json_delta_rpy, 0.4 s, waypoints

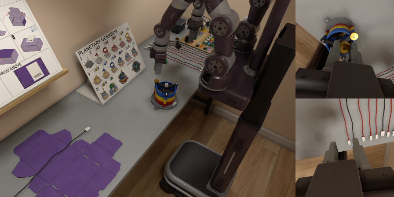R 342 -203 196, -1 0 -100, -5 -100 0, 34. L 339 200 198, 1 0 -100, 61 -79 0, 23. Base. Camera -144 1122 948, 36 -64 -67, -83 -55 7

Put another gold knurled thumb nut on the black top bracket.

{"right": {"position": {"x": -0.5, "y": -1.5, "z": -0.1}, "rotation": {"roll": 0.1, "pitch": 0.0, "yaw": 0.0}}, "left": {"position": {"x": -0.4, "y": -1.5, "z": 0.6}, "grip": 0.17}, "base": {"forward": -16.1, "left": -107.7, "turn_left": -0.1}}
